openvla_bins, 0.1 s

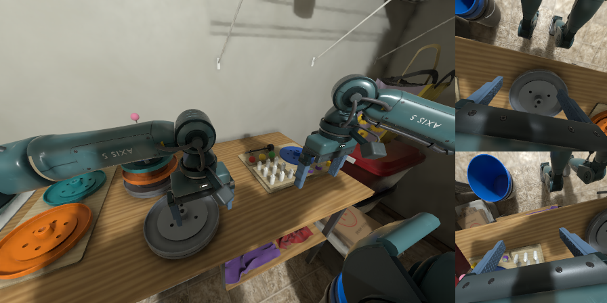R 234 66 398, 0 84 54, -93 20 -31, 110. L -54 143 363, 0 84 54, -93 20 -31, 110. Base. Camera 482, 0 -84 -54

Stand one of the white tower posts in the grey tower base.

128 130 129 128 128 128 255 128 130 129 128 128 128 255 128 128 128
